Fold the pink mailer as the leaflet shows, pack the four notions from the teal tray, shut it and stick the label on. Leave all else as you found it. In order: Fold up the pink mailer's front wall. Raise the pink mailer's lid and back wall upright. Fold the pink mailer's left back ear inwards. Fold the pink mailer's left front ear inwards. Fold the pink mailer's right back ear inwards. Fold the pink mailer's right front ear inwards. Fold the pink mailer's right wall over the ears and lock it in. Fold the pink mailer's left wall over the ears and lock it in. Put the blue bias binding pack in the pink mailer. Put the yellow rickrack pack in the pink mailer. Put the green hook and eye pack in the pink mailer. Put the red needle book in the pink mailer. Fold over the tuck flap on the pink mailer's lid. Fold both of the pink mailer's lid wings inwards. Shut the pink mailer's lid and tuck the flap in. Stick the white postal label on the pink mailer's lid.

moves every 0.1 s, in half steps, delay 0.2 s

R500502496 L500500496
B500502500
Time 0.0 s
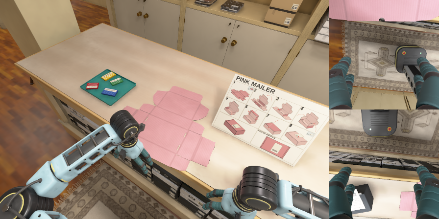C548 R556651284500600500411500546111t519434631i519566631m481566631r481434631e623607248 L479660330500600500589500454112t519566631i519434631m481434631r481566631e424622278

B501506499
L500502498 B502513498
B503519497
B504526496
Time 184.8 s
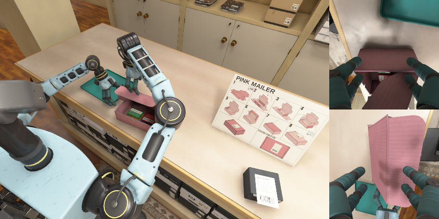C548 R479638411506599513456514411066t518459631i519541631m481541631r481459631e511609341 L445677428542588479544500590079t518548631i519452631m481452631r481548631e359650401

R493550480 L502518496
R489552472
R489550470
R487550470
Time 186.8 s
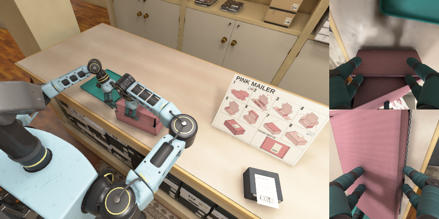C548 R475673403508598516456518412068t518456631i519541632m481540631r481456631e522625338 L447680427543588479544500590079t518548631i519452631m481452631r481548631e360651400

R502520500461500521500t500509499i500491499m500491499r500514499 L502512496m500499501
R502520500463500519500t500510500i500489499m500489499r500515499
R502514500474500513500t500503500i500495499m500495499r500507499 Lr500498501
Rt500499500i500500499m500501500r500501500
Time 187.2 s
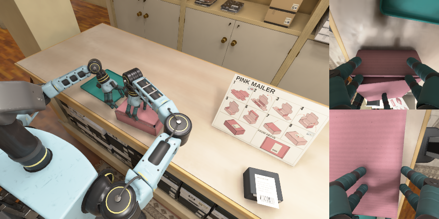C548 R475676402497600493455493411051t518465631i519533631m481533631r481465631e516628342 L447680427543588479544500590079t518548631i519452631m481452631r481548631e360651400

Rt500491501i500512501m500512501r500488501
Rt500489501i500512501
Rt500489500
Rt500489500i500504500r500492500 Lm500499500
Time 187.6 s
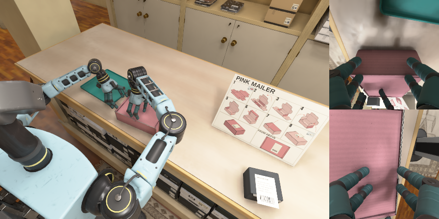C548 R475677402493599485456484412053t518465631i519534631m481535631r481467631e514629343 L447680427543588479544500590079t518548631i519452631m481452631r481548631e360651400

Rr500492500
R502504500t501492500r500492500 L502510498t500495500i500506500m500504500r500494500
R502492500r500493500 L502490498t500489500i500512500m500511500r500488500
R502474500t500503500i500495499m500495499r500504500 L502464498t500489500i500512500m500512500
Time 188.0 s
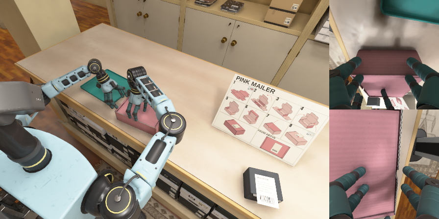C548 R475677402493599485456484412065t518459631i519541631m481541631r481461631e514629343 L447680427543588479544500590079t518547631i519452631m481452631r481549631e360651400

R500450498t500511500i500489500m500489500r500511500 L502430498t500489500i500512500m500511500r500488500
R506434488i500488500m500488500 L500410496502504500500t500488500i500512500m500512500r500488500
R545444464510498496500t500512500i500488500m500488500r500512500 L500422494508524502500t500488500i500512500m500512500r500488500
R594466437520496493500t500512500i500488500m500488500r500512500 L502448496516548505500t500488500i500512500m500512500r500488500
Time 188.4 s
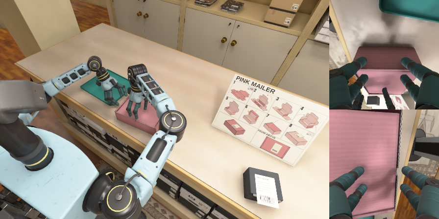C548 R475671403493599485456483412056t519462631i519535631m481535631r481464631e514625343 L447673427542588479544500590053t518534631i519465631m481464631r481537631e361647402

R629486419526494491500t500512500i500488500m500488500r500512500 L506470498522564507500t500494500i500505500m500511500r500489500
R639494409528494491500t500511500i500494500m500494500r500511500 L506480498524570509500t500495500i500505500m500506500r500494500
R636496403528496489500t500505500i500495500m500495500r500505500 L502482498524572509500t500498499i500502499m500502499r500498499e542452511
R630496401528496489500t500505498i500491497m500491497r500508497 L498484500524572509500t500492498i500510497m500508497r500492497e534444509
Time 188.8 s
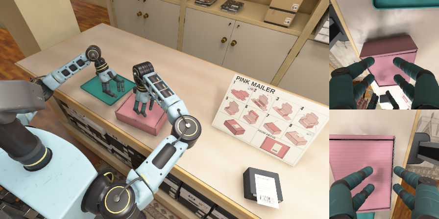C548 R491665393497600497458496410028t519476631i519521631m481521631r481477631e534624326 L447663427533591477568494573030t518522631i519476631m481477631r481524631e368642404

R626498398526496489500t500516493i500473488m500473488r500525489 L498486500526570507500t500499500i500502500m500502500r500498500e526442507
R626498398526494489500t500506498i500492497m500492497r500509497 L498488502526570507500e524442505
R626500396526494489500t500497502i500507502m500507502r500495502 L500490502524570507500e522452501
R624502394528494487500m500513505 L498492502524572509500e524448501
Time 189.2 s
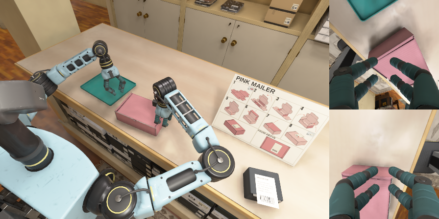C548 R514664376503599516460515410001t519489628i519506626m481506627r481492627e547626297 L447661427519596479593490536020t518518631i519482630m481481630r481519630e373632405

R622502394528496487500 L498494504524572509500e522460499
R618502394528496487500 L496494504524572507500
R618502390528496489500i500502501r500498501 L496498504524570507500e512470498
R620502384528496489500 L496500504524566507500
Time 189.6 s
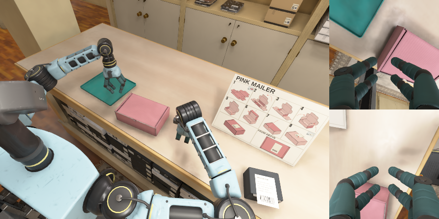C548 R537664358509594533465534413018t519482631i519517630m481517631r481483630e546628262 L447659428506599488599493491023t518519631i519480631m481480631r481521631e376625405

R625504370528496487500e401506352 L496500504516546505500
R627506356528496487500e390518374 L496502500508524502500
R630506345528496487500e394528400
R630508339528496487500e405536425
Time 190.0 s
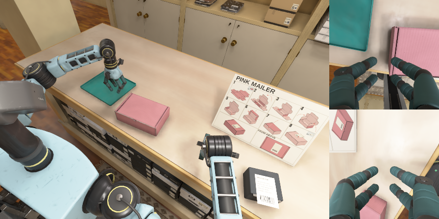C548 R559664338513585550471552420020t519482631i519518631m481518631r481482631e529629235 L447658429500600499590500456023t518520631i519480631m481480631r481521631e376622405

R624512336530496487500e426544451
R616516340530496487500e451550474
R603516352528496487500e476554493
R591518369528496487500
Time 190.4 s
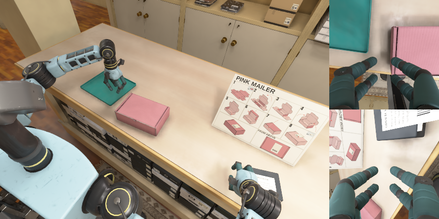C548 R582665310517573566476568430020t519482631i519518631m481518631r481482631e514637224 L446659429500600500589500455023t518520631i519480631m481480631r481521631e376623405

R572522395528496487500
R553526420526496487500
R532538451522496489500
R515550475514498493500
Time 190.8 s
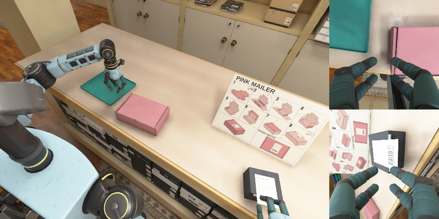C548 R598668288520558579483581444020t519482631i519518631m481518631r481482631e514645225 L447659429500600500589500455023t518520631i519480631m481480631r481521631e376623405

R504542492
R500522498502500498500
hold
hold
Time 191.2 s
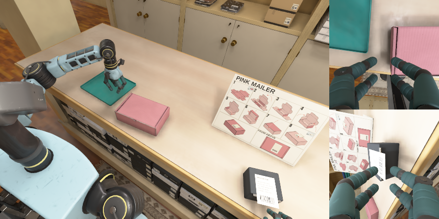C548 R602675283521550584487586451020t519482631i519518631m481518631r481482631e514650227 L447659429500600500589500455023t518520631i519480631m481480631r481521631e376623405

hold
hold
hold
R494500500 L496502502
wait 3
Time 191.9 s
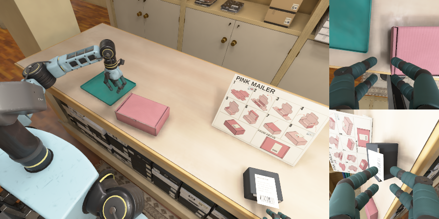C548 R602675283521550584488587451020t519482631i519518631m481518631r481482631e514650227 L447659430500600500589500455023t518520631i519480631m481480631r481521631e376623405

R498500500
hold
R498502502
R501512516
R505522532
R507526540
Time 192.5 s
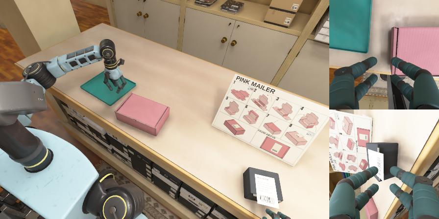C548 R602676284521550584488587451020t519482631i519518631m481518631r481482631e514650227 L446659430500600500589500455023t518520631i519480631m481480631r481521631e376623405

R509522540e515510515
R507514538
R507506534
R505504532
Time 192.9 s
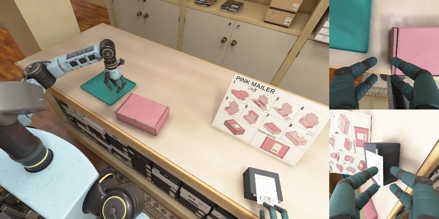C548 R603680291521550584488587451020t519482631i519518631m481518631r481482631e517651229 L447659430500600500589500455023t518520631i519480631m481480631r481521631e376623405

R505502528
R501500520
hold
R498500500
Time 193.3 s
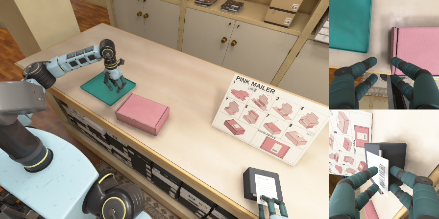C548 R605680297521550584488586451020t519482631i519518631m481518631r481482631e519651231 L446659430500600500589500455023t518520631i519480631m481480631r481521631e376623405

Rt500505500i500495500m500495500r500505500
hold
Rt500505500i500495500m500495500r500505500
Rt500505500i500495500m500495500r500505500
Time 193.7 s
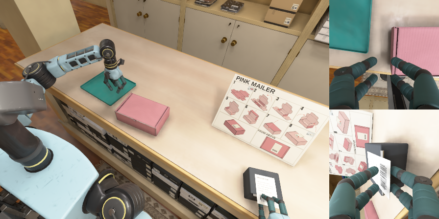C548 R605680297521550584488587451014t519485631i519515631m481515631r481485631e519651231 L446659430500600500589500455023t518520631i519480631m481480631r481521631e376623405

Rt500505500i500495500m500495500r500505500
Rt500505500i500495500m500495500r500505500
Rt500505500i500495500m500495500r500505500
Rt500505500i500495500m500495500r500505500
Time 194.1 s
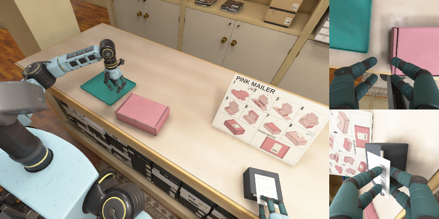C548 R605680297521550584488587451002t519491631i519510631m481510631r481490631e519651231 L446659430500600500589500455023t518520631i519480631m481480631r481521631e376623405

Rt500502499i500497499m500497499r500503499
Rt500506496i500490495m500490495r500510495
Rt500511494i500483491m500483491r500516491
Rt500512494i500482490m500482490r500518490
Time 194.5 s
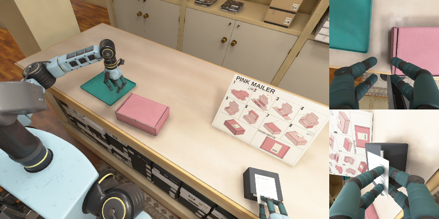C548 R605680297521550584488587451000t519493631i519507631m481507631r481493631e519651231 L446659430500600500589500455023t518520631i519480631m481480631r481521631e376623405

Ri500484491
Rm500484491
hold
hold
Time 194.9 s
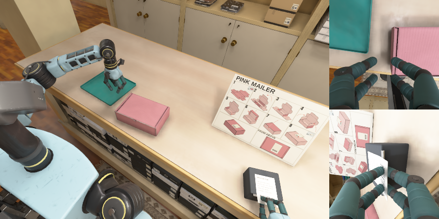C548 R605680297521550584488587452000t519494630i519506630m481506630r481494630e519651231 L446659430500600500589500455023t518520631i519480631m481480631r481521631e376623405

R498492498
R498482498
R498470498
R496462496
R496450498
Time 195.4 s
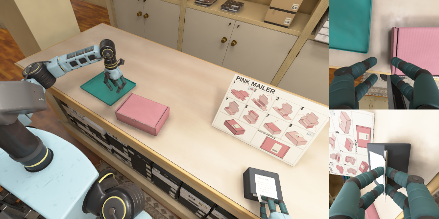C548 R605677297521550584488587451000t519494630i519505630m481505630r481494630e519650230 L446659430500600500589500455023t518520631i519480631m481480631r481521631e376623405

R496440498
R496430498
R496420496e508482500
R496408494e510482502
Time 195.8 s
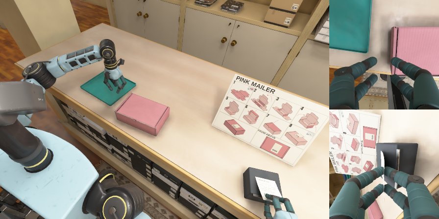C548 R605667296521550584488586451000t519494630i519505630m481505630r481494630e519646229 L446659430500600500589500455023t518520631i519480631m481480631r481521631e376623405

R494408494
R494434494
R496468498
hold
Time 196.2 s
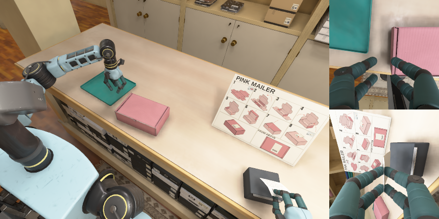C548 R604652296521550584488586451000t519494630i519505630m481505630r481494630e521643229 L446659430500600500589500455023t518520631i519480631m481480631r481521631e376623405

R498500500i500486492
hold
R490500504 L498500502
R459500535500502500500 L507500520
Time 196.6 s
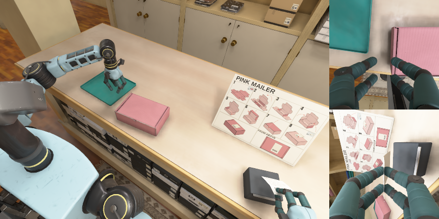C548 R605651296521550584488586451000t519494630i519505630m481505630r481494630e521643230 L447659430500600500589500455023t518520631i519480631m481480631r481521631e376623405

R423500571500504500500 L517502537
R398500598500506500500e457504472 L515502535
R390500608e463502477
R390500610502504500500e477492485
